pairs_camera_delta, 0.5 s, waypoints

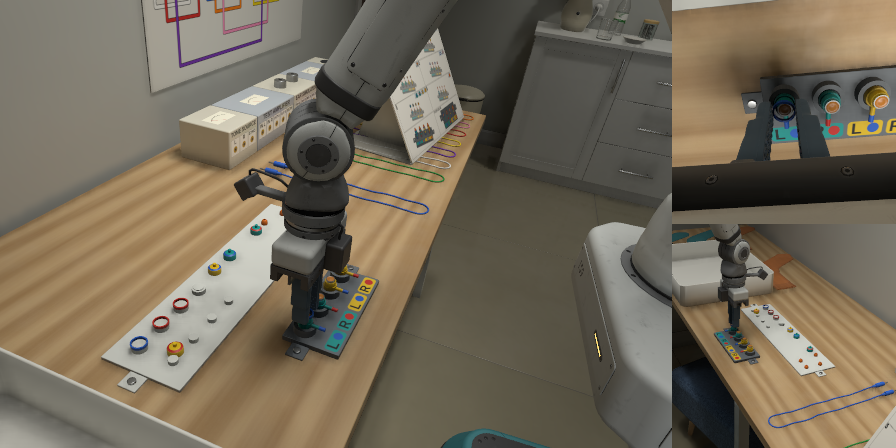R -38 104 621, -9 85 52, 37 -46 81, 19. Base. Camera 464, 10 -85 -52

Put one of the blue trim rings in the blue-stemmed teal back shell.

position x=-1 y=+9 z=+5 rotation rx=+0.0 ry=-0.1 rz=+0.1 grip=-4 | base forward=+0 left=+0 turn_left=+0.0
